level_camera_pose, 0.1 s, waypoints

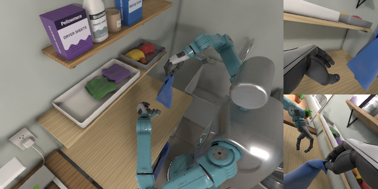R 176 565 664, -22 98 -2, -95 -22 -21, 0, tips 16 43 123, 22 57 125, 4 54 124. L 73 729 542, 57 60 56, 70 0 -71, 32, tips 15 -24 124, 21 -70 126, 4 -71 126. Base. Camera 1787, 2 75 66, 100 -3 0
R544641416478598498405478479000t500500500i500500500m500500500 L518682385557560556570500429032t500500500i500500500m500500500 B500500500

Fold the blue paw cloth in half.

R546641414478598498407479470000t501513495i498487495m500498498 L522681389564566540554499416032t500501500i500499500m500501499
